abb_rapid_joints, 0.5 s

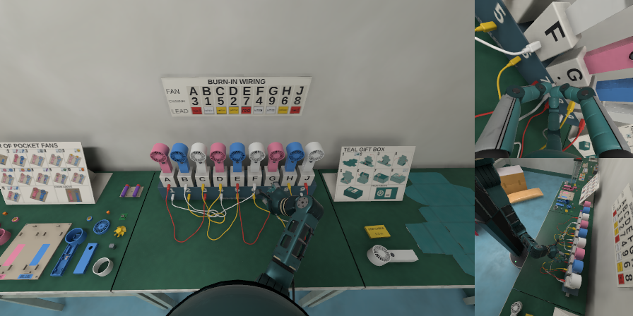R joints 33 17 92 47 -99 19, 583 -150 139, 85 2 -53, 29 -86 43, 1, tips 0 -13 150, 1 1 144, -11 7 151. Torso joints 720. Base. Head 0 46. Camera 111 0 817, 70 0 -72, 0 -100 0
MoveAbsJ [33.4,17.2,92.1,47.4,-99.2,19.2], vmax, fine, tool0;
g_MoveTo 1.3;
Set_thumb [0.0,-12.7,150.4];
Set_index [1.0,0.6,144.4];
Set_middle [-11.3,6.5,150.8];
Set_torso [720.3];
Set_base [0.0,0.0,0.0];
Set_head [0.1,45.8];

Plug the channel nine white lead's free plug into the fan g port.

MoveAbsJ [32.1,19.6,88.0,47.0,-97.3,19.1], vmax, fine, tool0;
g_MoveTo 0.9;
Set_thumb [-1.0,7.3,137.4];
Set_index [-3.0,-2.4,141.4];
Set_middle [9.7,-13.5,131.8];
